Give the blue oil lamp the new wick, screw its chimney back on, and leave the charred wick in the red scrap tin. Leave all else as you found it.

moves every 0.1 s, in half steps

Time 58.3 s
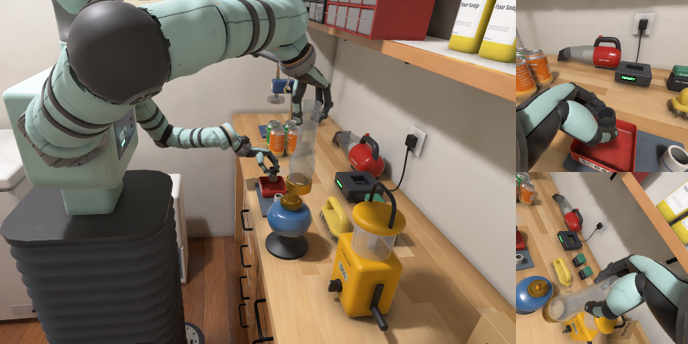C530 R524556406499600501586500551028t512518604i520558605m504560605e463516332 L516637495552571452432500427022t513479604i518445605m503444605e415623537

L500538502500502500500
L498534500
L498526500
L498516500
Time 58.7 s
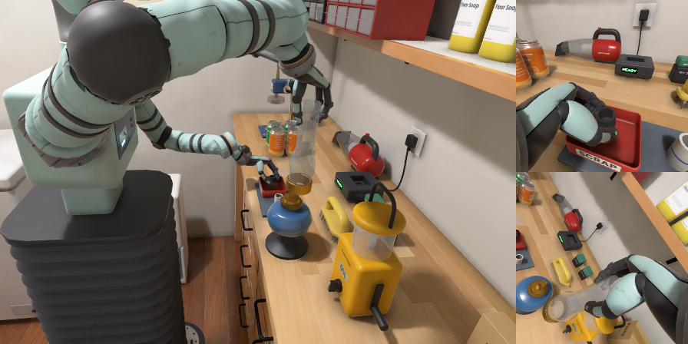C530 R524556406499600501586500551028t512518604i520558605m504560605e463516332 L517645495551571451431500427022t513479604i518445605m503444605e413625536

hold
hold
Lt499494499i499504499m501502499
Lt499495499
Lt500497500i500502500m500501500
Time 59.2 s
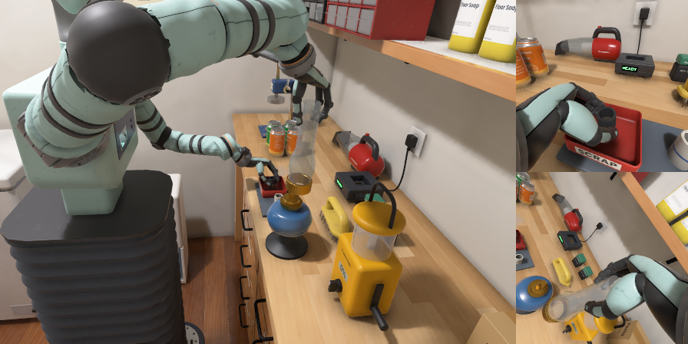C530 R524556406499600501586500551028t512518604i520558605m504560605e463516332 L517646495551571451431500427022t513479604i517445605m504444605e413625535

L498496502t501500500i501500500m499500500
Lt500501500i500499500m499499500
Lt500501500i500498500m500498500
L498496500t500502500i500497500m500497500
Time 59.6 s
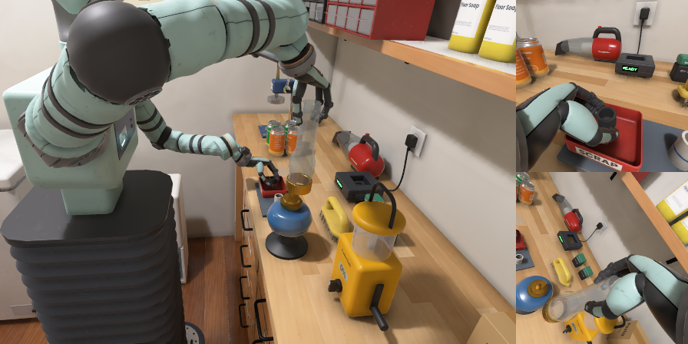C530 R524556406499600501586500551028t512518604i520558605m504560605e463516332 L517646495551571451431500427025t513480605i518443605m503443605e413625535

Lt500503500i500497500m500497500
L496482500t500508500i500491500m500491500e505496507
L496460502t500511500i500488500m500488500e511492509
L497446492500502500500t500508500i500491500m500491500e515492506
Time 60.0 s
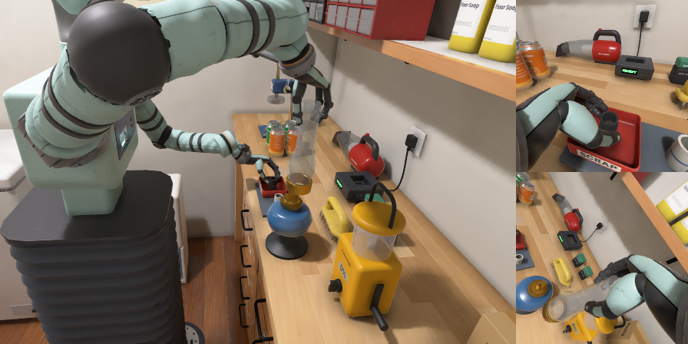C530 R524556406499600501586500551028t512518604i520558605m504560605e463516332 L516642496551571451431500427041t513487605i518434606m503434605e414624537

L495446473500506500500e522494501
L493464453500512500500e523500491
L494494435500516500500e520506482
L494514429500518500500
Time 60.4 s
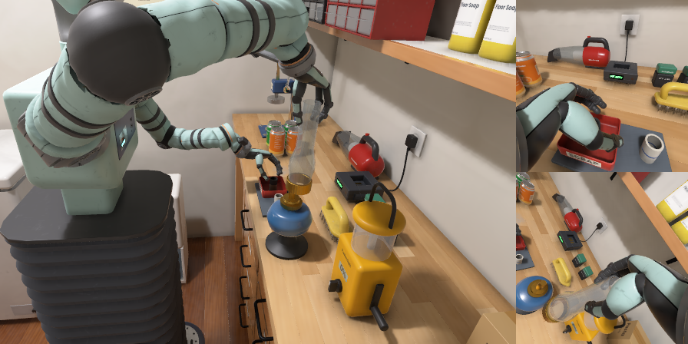C530 R524556406499600501586500551028t512518604i520558605m504560605e463516332 L516635486547571447426500433049t513491605i518430605m503430605e419624535

L494518435500516500500
L495512455500512500500
L496502481
hold
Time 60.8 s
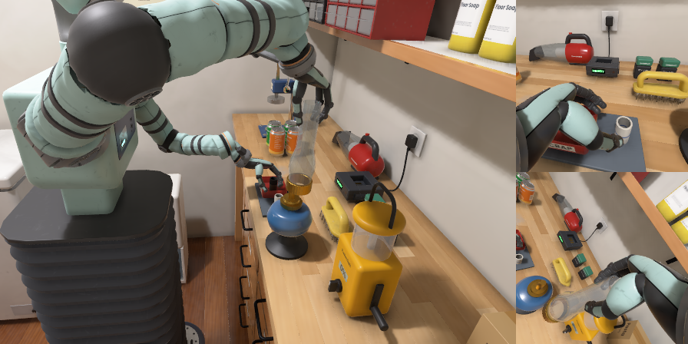C530 R524556406499600501586500551028t512518604i520558605m504560605e463516332 L515638476542571444420500439049t513492605i518430605m503430605e421626531

hold
L498498500
L502504496t500494500i500505500m500505500
L507514489500502498500
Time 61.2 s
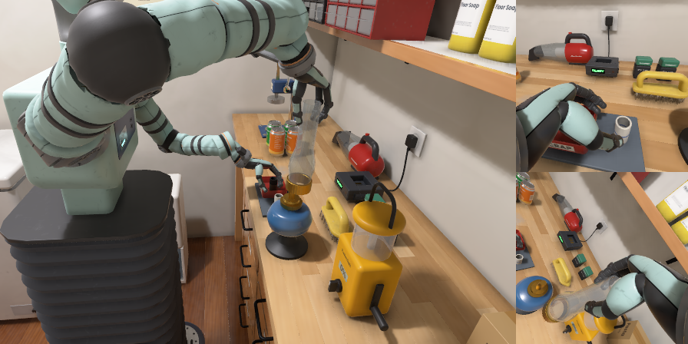C530 R524556406499600501586500551028t512518604i520558605m504560605e463516332 L515639475542571444420500439047t513490605i518431606m503431605e421626530

L510522483i500505500m500505500
L513526479t500496500i500505500m500505500
Rt499518496m501490497 L513524479t500496500i500505500m500505500
L510520483t500496500i500506500m500505500e514502488
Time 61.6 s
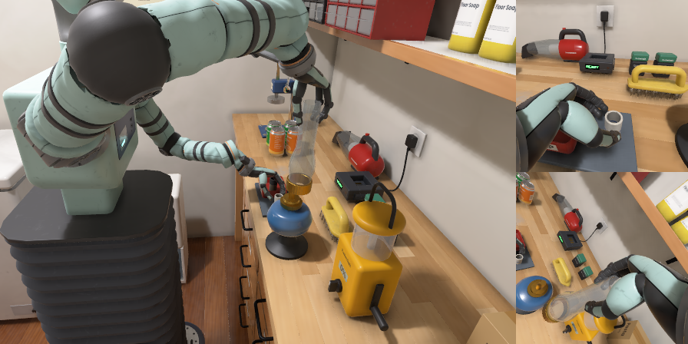C530 R524556406499600501586500551029t512518604i520558605m505560605e463516332 L519645471542571443420500440034t513484605i518438606m503438605e423627527

L505512489t500496500i500506500m500505500
Lt499496500i500506500m500505500
L498498500t499495500i500506500m500505500
Rt502518495i499494499 Lt500495500i500506500m500505500
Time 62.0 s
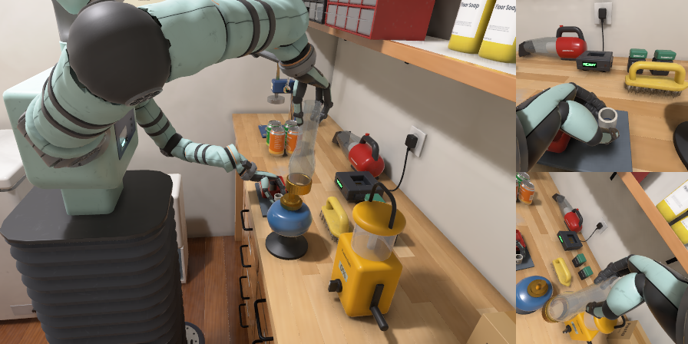C530 R524556406499600501586500551029t510518604i520558605m506561605e463516332 L520646469542571443420500440024t513480605i518444606m503444605e424627526

Lt500500499i500501500m500506500
Lt500495499i500504499m500501499
Lt501490498i499506498m501501499
Rt503518496m500489496 L498486502t501489498
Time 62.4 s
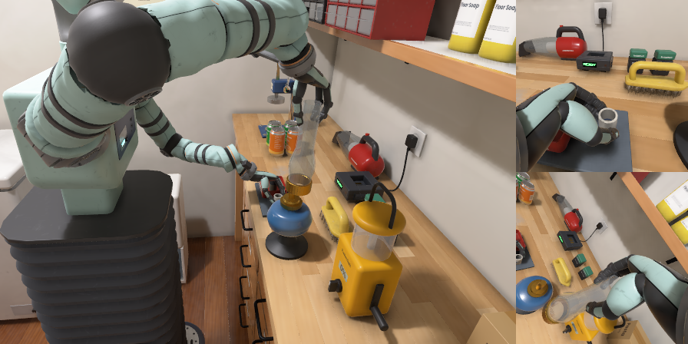C530 R524556406499600501586500551029t510518604i520558605m506561605e463516332 L520647469542571443420500440022t513480605i518446606m503445605e424627526

L498466502t501489498i499507498m500503499
L498442498i500507498
L499418490e529492495
L500404480t500491498e540490483
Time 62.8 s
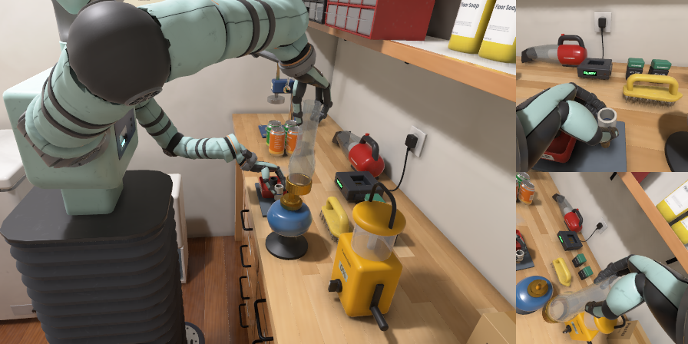C530 R524556406499600501586500551029t512518604i520558605m506561605e463516332 L520635469542571443420500440021t513479605i518446606m503445606e427626525

L500398466e550492466
L501396458e558490452
L501398456e561488443
L501400454e562482433
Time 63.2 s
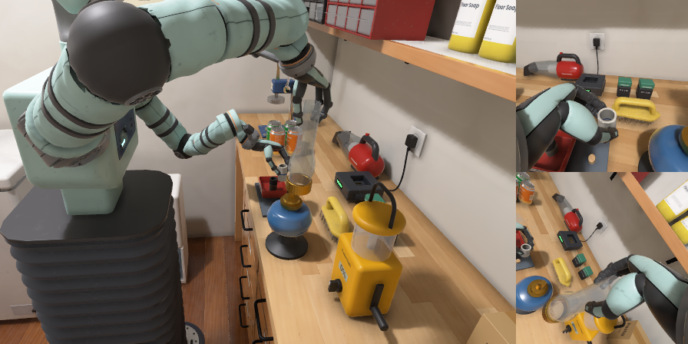C530 R524556406499600501586500551029t512518604i520558605m506561605e463516332 L521613460542571443420500440021t512479605i518446606m503445606e440624516

Rt503518495 L502402448e570468440
L502414436e580450457
L503432420e580436467
L505456410e565442457
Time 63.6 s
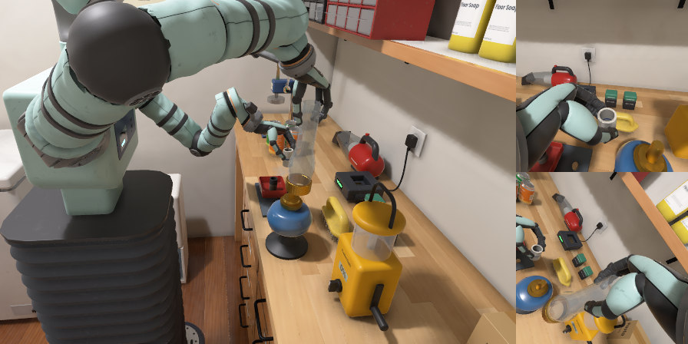C530 R524556406499600501586500551029t513518604i520558605m506560605e463516332 L522595446542571444420500440021t512479605i518446606m503445606e456614505

L505478406e543460443
L503498422e522480448
L500512450e507494473
L497516475
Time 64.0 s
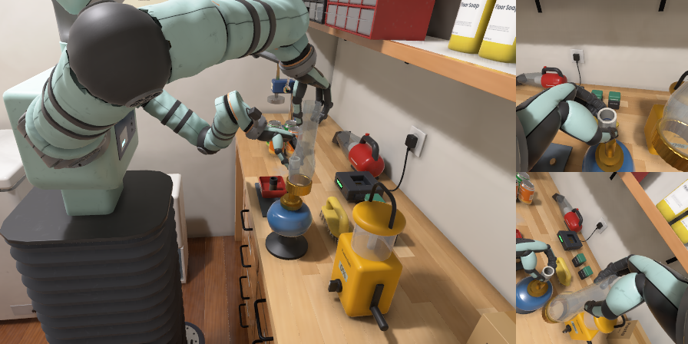C530 R524556406499600501586500551029t513518604i520558605m506560605e463516332 L524594429543571444420501440021t512479605i518446606m503445606e462608494

L497508494
hold
hold
hold
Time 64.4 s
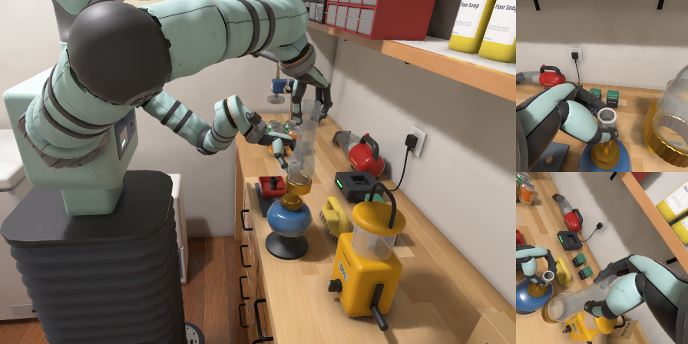C530 R524556406499600501586500551029t513518604i520558605m506560605e463516332 L524596428542571444420500440021t512479605i518446606m503445606e462608494

Lt502490498
hold
L496496504
hold
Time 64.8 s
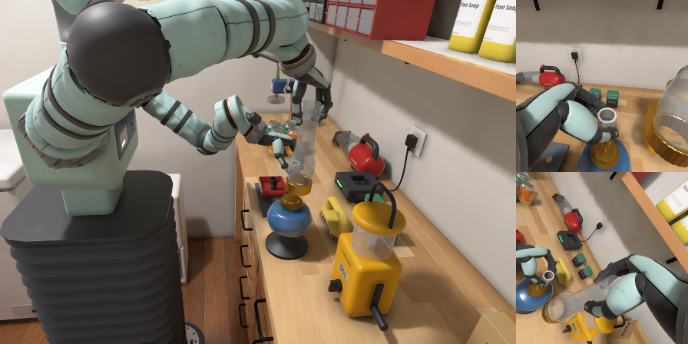C530 R524556406499600501586500551029t513518604i520558605m506560605e463516332 L524596428542571444420500440021t513479605i518446606m503445605e462609494

hold
hold
hold
L500504500
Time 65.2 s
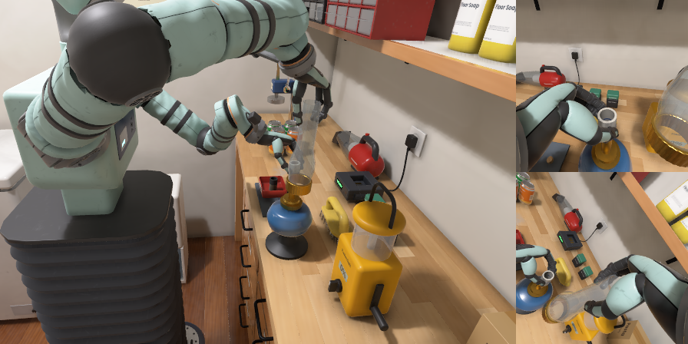C530 R524556406499600501586500551029t513518604i520558605m506560605e463516332 L524596428542571444420500440021t513479605i518446606m503445605e462609494

L502510500502500502500
L500518502
L498522502
L498528502
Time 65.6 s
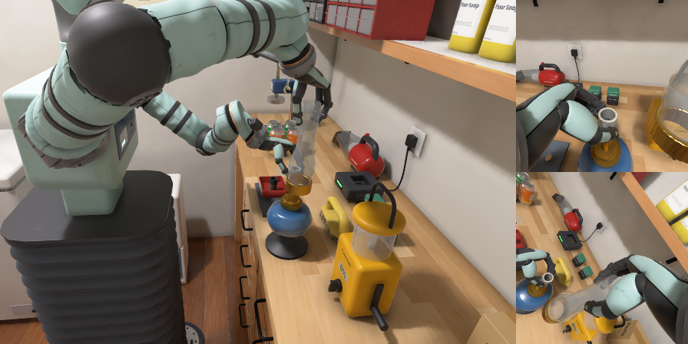C530 R524556406499600501586500551029t513518604i520558605m506560605e463516332 L524600428542572444420500440021t513479605i518446606m503445605e461610495

L498530502
L498530502e496504514
L498528502e498502514
L498522502
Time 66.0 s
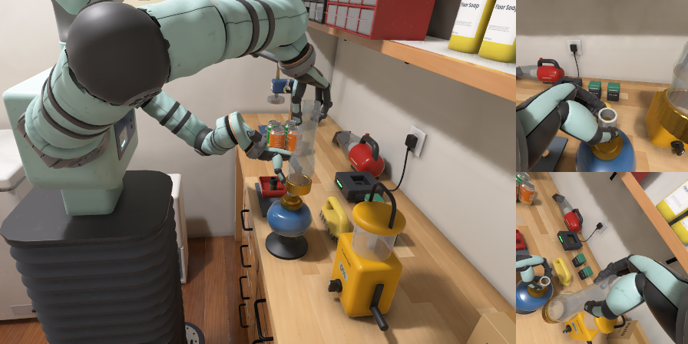C530 R524556406499600501586500551029t513518604i520558605m506560605e463516332 L524607427542572444420500440021t513479605i518446606m503445605e460611498

L498514502
L498508502
hold
hold
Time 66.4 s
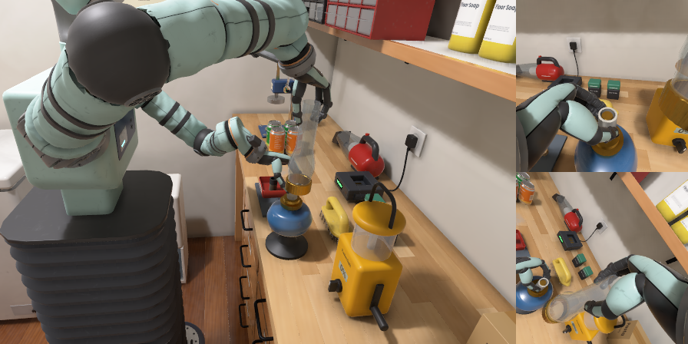C530 R524556406499600501586500551029t513518604i520558605m506560605e463516332 L524609428542572444420500440021t514479605i518446606m503445605e459612499

L498498502t500493498i499505498
Lt500498500i500502500m500501500
L498498502t500501500i500499500m500499500
Lt500501500i500499500m500498500
Lt500501500i500498500m500498500
L495494505t500502500i500497500m500497500
L486476518t500505500i500493500m500494500
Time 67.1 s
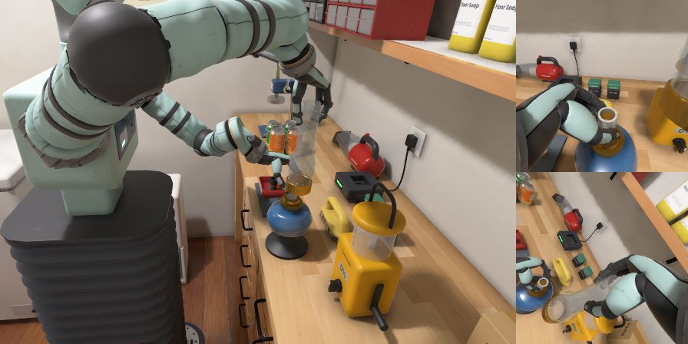C530 R524556406499600501586500551029t513518604i520558605m506560605e463516332 L524609428542572444420500440026t513482605i518444606m503443605e459612499

R497496506 L474462533t500510500i500488500m500489500
R496498518 L464480550493500495500i500489500m500489500e477518542
R496500530 L457510559485500488500e457528575
R497502540 L455542561480500486500t499502500e436530595
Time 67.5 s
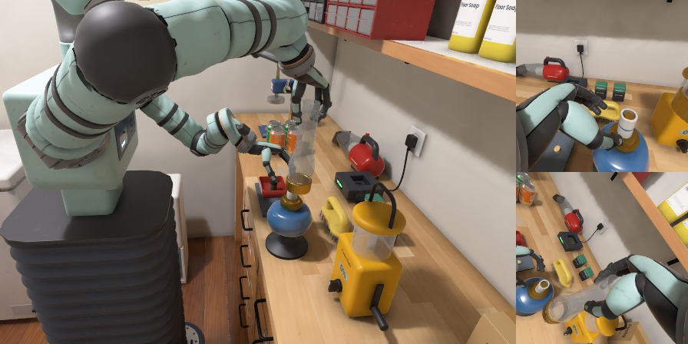C530 R524556409499600501586500551029t513518604i520558605m506560605e465515334 L517606437545567440420500440047t513491605i518432606m503431605e453616508

R497504546 L459566556476500483500e424528602
R497506544500500498500 L467578544472500481500e408532582
R499506542 L474586533470500480500e388546547
R499504542 L482588518470500478500e380552510
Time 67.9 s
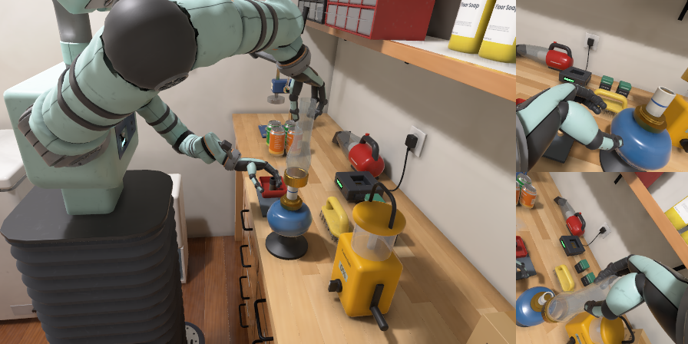C530 R525558419500600500586500551029t513518604i520558605m506560605e469514341 L510622447553547429420499440049t512492605i518431606m503430605e432624524

R497506540 L491586507472500479500e386552478
R498504536498500500500 L496574502476500481500e406542461
R498502530 L496558500480500486500e429532455
R498500518 L496534500487500490500
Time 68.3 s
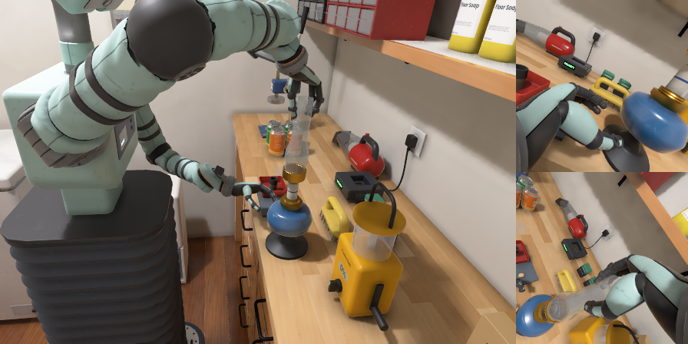C530 R524560427500600499586501551029t513518604i520558605m506560605e473513348 L509638447557526422420500441049t512492605i518431606m503430605e412634517

hold
hold
hold
hold
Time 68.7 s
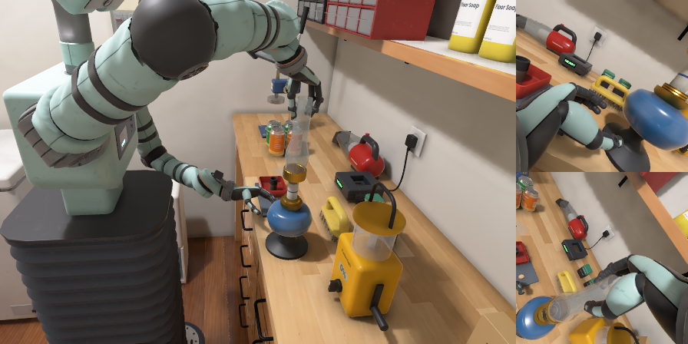C530 R524560427500600500586500551029t513518604i520558605m506560605e473513348 L509640447558523422420500440049t512492605i518431606m503430605e410634516

hold
hold
R496496500
hold
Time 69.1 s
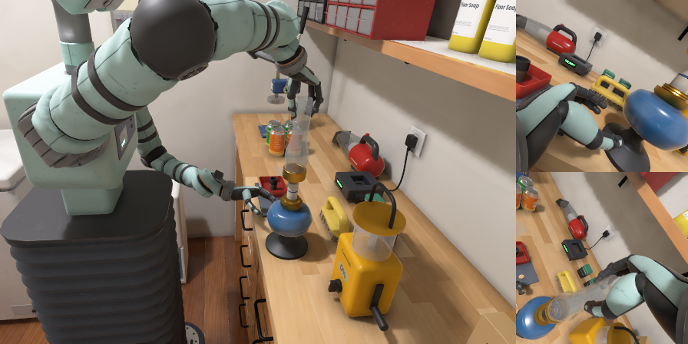C530 R524560427500600500586500551029t513518604i520558605m506560605e473513348 L509640447558523422420500440049t512492605i518431606m503430605e410634516

hold
R498508500500496498500 L512508481496500498500e495510459
R500520500500492498500 L525518463493498495500
R500528498500484500500 L530518451495498495500
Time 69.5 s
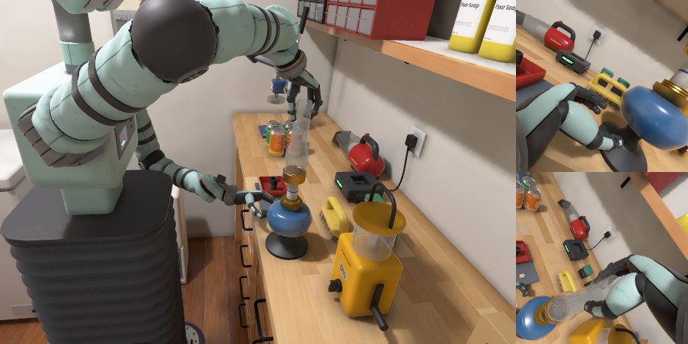C530 R524563427501600500584500554029t513518604i520558605m506560605e473514347 L512642443559520422420500440049t512492605i518431606m503430605e410636508

R498534498500476500500 L534514448
R498536500502474500500 L536510448498500498500
R498534502502474500500 L534510450
R496528502500478500500 L527508459e533494458
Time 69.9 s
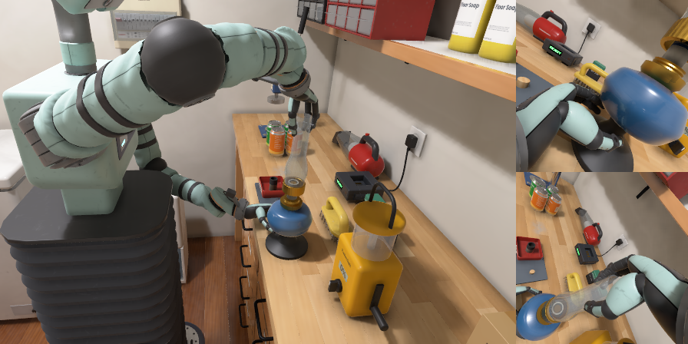C530 R525571427500600500573499569029t513518604i520558605m506560605e476520345 L521645432559517421420500440049t512492605i518431606m503430605e415636493

R496520502500482500500t500518496m498489496 L520504470e528492471
R496508504500490500500 L510500485
L500498496
hold
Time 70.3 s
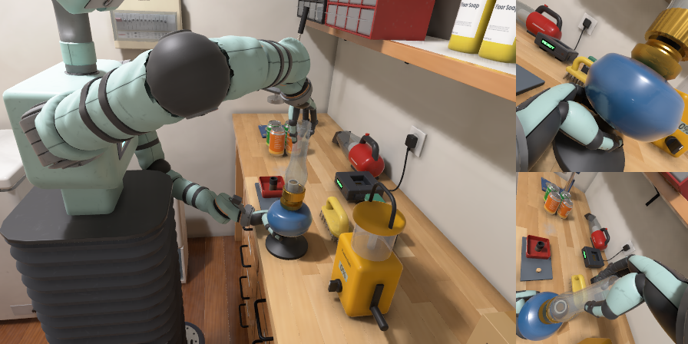C530 R525574427500600500567499574029t513518604i520558605m504560605e477523344 L524646427559517421420500440049t512492605i518431606m503430605e419635489

hold
hold
R498498502
hold
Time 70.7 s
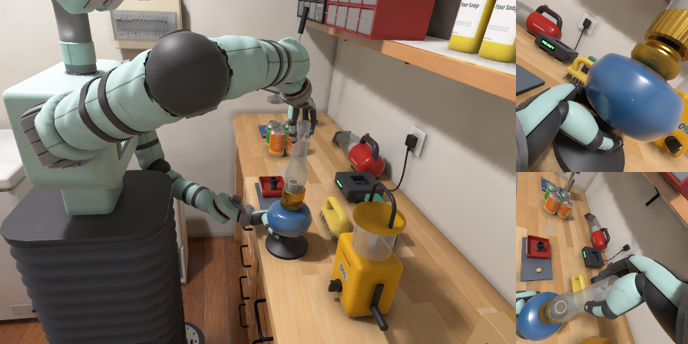C530 R525574427500600500567499574029t513518605i520558605m504560605e477523344 L524646427559517421420500440049t512492605i518431606m503430605e419635489

L500498502
hold
hold
L498496502
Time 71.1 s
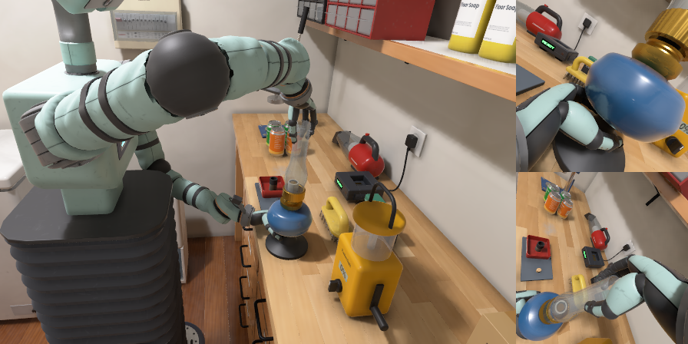C530 R525574427500600500567500574029t513518605i520558605m504560605e477523344 L524646427559517421420500440049t512492605i518431606m503430605e419635489

hold
R496496502 Lt500496500i500504500m500505500
R492498503 L498496502
R492500503 L496496504t500496500i500505500m500505500
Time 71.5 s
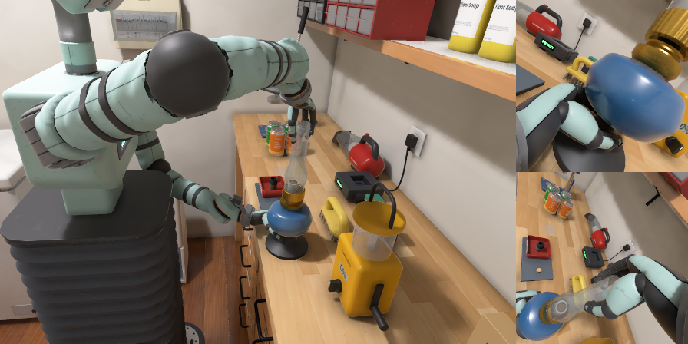C530 R524574427500600500567500574029t513518605i520558605m504560605e477523344 L524646427559517421420500440043t512489605i518434606m503433605e419635489

R494504503 L496496504t500496500i500506500m500505500
R496504502 Lt500495500i500506500m500505500
R498504502 L498496502i500506500m501500500
R498502502500506500500 Lt500495499i500507499m500499499
